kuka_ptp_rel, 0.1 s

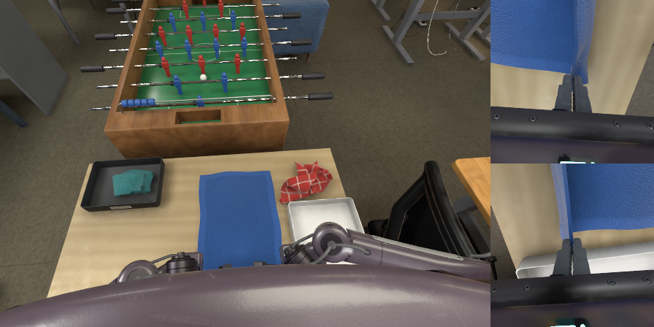R joints 9 48 -68 120 -54 -64 36, 206 -127 89, 9 1 -100, 100 1 9, 3. L joints -19 40 -43 121 -33 -74 -3, 204 117 89, 9 -1 -100, -100 0 -9, 2. Torso joints 878. Base. Camera 121 -5 815, 53 -4 -85, -7 -100 0

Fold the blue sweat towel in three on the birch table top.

R: PTP_REL {A1 1.86, A2 -1.80, A3 2.84, A4 -2.10, A5 -4.55, A6 1.89, A7 1.35}
R: GRIP(1.3)
L: PTP_REL {A1 0.75, A2 -5.15, A3 4.61, A4 -1.85, A5 -3.70, A6 -1.79, A7 -2.75}
L: GRIP(0.0)
